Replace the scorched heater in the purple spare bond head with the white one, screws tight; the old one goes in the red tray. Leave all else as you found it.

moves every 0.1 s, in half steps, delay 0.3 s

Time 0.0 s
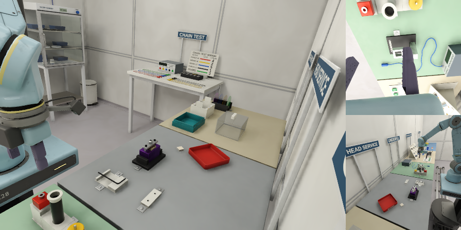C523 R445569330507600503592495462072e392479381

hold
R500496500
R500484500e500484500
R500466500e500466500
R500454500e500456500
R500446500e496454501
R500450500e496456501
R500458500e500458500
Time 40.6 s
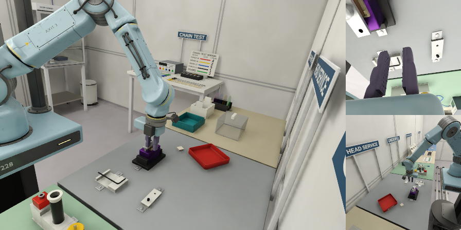C523 R494599403500600500579500439020e442491430

R497502559500602500500
R498504551500586500500
R498508537500562500500
R499510520500536500500
R501512507
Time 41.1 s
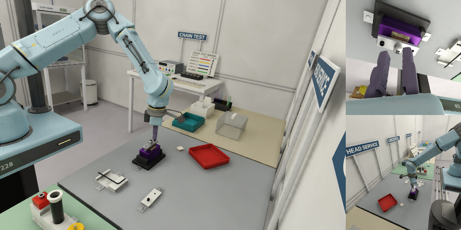C523 R493598420500600500494500400020e436499452

R500508500500502500500
hold
hold
hold
R499508501500500500492
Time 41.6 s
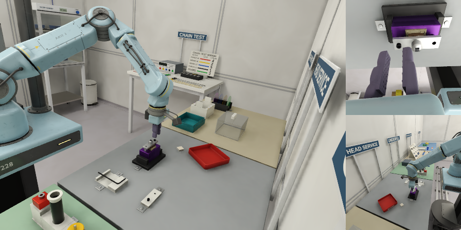C523 R493601425500600500464500407020e434504459

R497514506
R497520506
R497520506
R500516503
R500508503
R500504500
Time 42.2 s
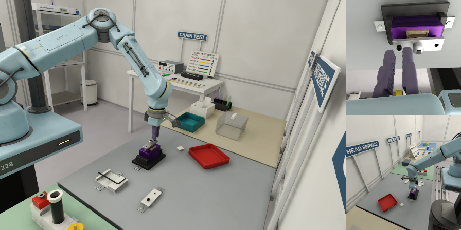C523 R492603426500600500464500407012e434506459

R500502500500500500488
hold
hold
hold
hold
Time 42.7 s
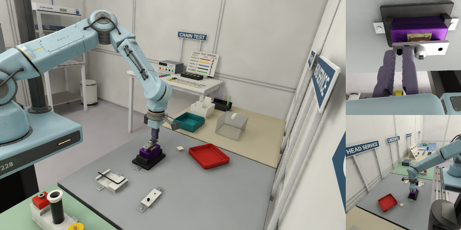C523 R492606426500600500464500407012e435507460

hold
R500500497500492500500
R500500497500452500500
R503500497499408499500
R503500497500386500500
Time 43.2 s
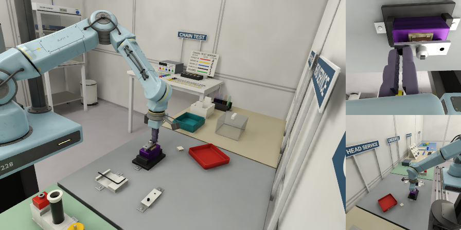C523 R492606427500600500464500407006e435508460

R504500499499382501500
R503500500499384501500
R503500500500384500500
R503500500500384500500
R501500501499384501500
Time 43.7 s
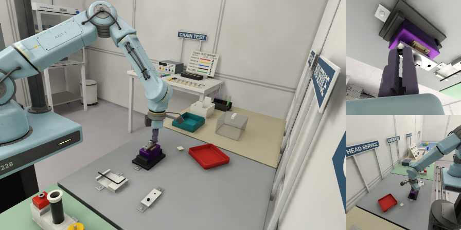C523 R493606427500600500541500409006e437500451

R501500501499384501500
R500500503500384500500
R500500503500384500500
R498500504500384500500
R497500503500382500500
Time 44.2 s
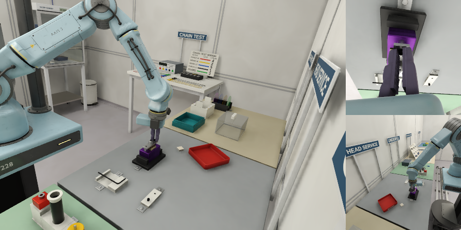C523 R493606427500600500599500483006e441493437

R497500503500384500500
R497500503499384499500
R496500501499384499500
R496500501500386500500
R494500500499386501500
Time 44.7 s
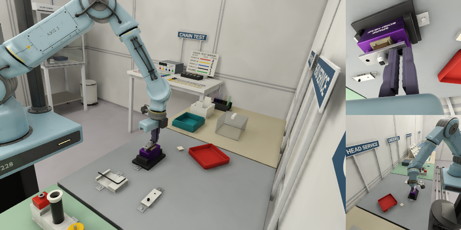C523 R493606428500600500560500580006e444490424

R494500500499384501500
R494500500500386500500
R494500497500384500500
R494500497500384500500
R496500496500384503500
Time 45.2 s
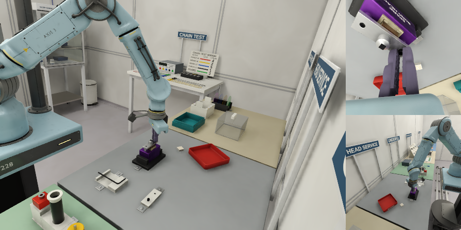C523 R492606428500600500448500586006e446489412

R496500496500386503500
R499500496500386500500
R499500496500384500500e507510464
R499500496499384501500
R502500496499384501500
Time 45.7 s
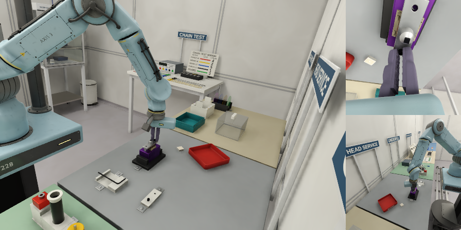C523 R492605428500600500400500493006e449491400

R502500496500388503500
R502500496501392501500
R503500497501406501500
R501500499499426501500
R501500499499458501500
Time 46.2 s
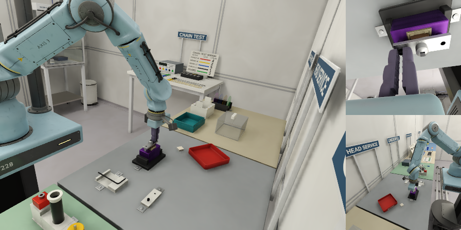C523 R492605427501600500450500414006e451494390

R500500497500486500500
hold
hold
R500500497500502500510
R500500497500502500506
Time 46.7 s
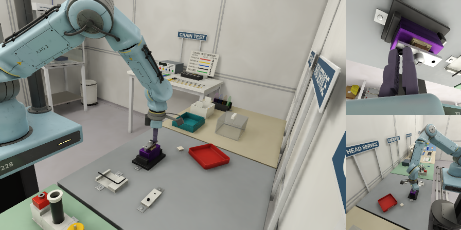C523 R493605427500600500513500401006e452497385

hold
hold
R499498501499512501500
R499492499500538500500
R497488497500566500500
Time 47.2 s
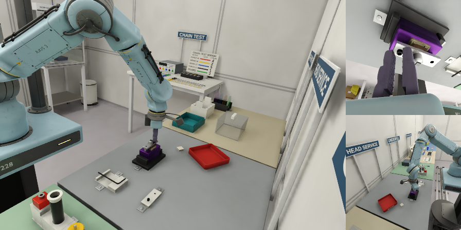C523 R493605426500600500513500401012e452497384

R493488498500590500500
R494490503500606500500
R496494504500612500500
R497498503500612500500
R497502506500614500500
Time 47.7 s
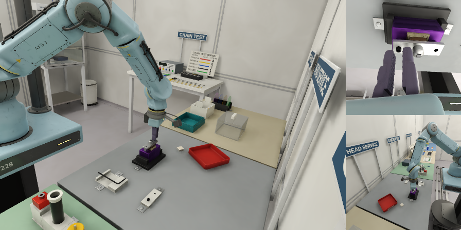C523 R492603426500600500468500405012e450493388

R498500507500616500500
R500500506499616499500
R500500506499616499500
R501500507500618500500
R504500504501616499500
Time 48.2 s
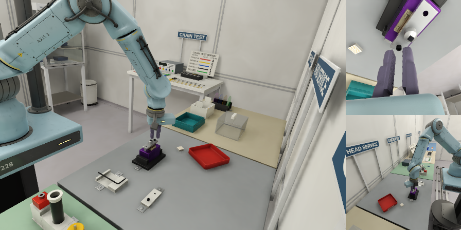C523 R491603427499600500402499482012e447489398

R504500504500618500500
R504500504500618500500
R506500503500618500500
R506500500500616500500e491502552
R506500500500614500500
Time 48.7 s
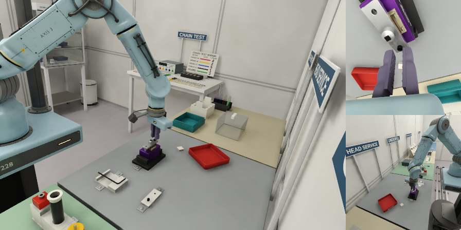C523 R492603428500600500438500579012e445487410

R506500500500618500500
R506502497500618500500
R504500496500616500500
R503500494500616500500
R503500494500616500500
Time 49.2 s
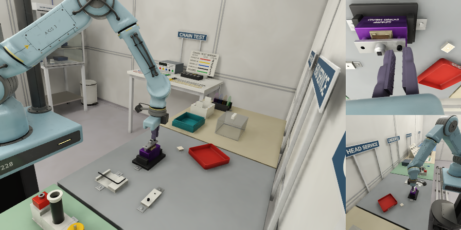C523 R493603429500600500543500590012e442488423

R502502493500618500500
R500500494501616499500
R497500494501614499500
R497502494500616500500
R496506496500616500500
